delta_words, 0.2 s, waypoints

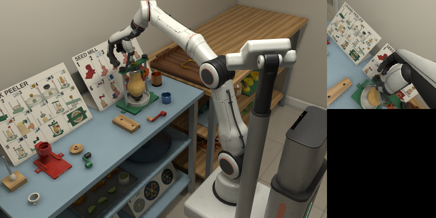R -218 723 1344, -3 100 -1, -92 -3 40, 36, tips 21 38 177, 33 95 178, 9 96 178, -14 57 94, -30 55 84. Base. Camera 985, -2 59 80, 100 4 0

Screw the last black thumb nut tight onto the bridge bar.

R down 16 near 2 ccw 2 close 11t500506500i500496500m500494499r500500500l500500499 B500500499
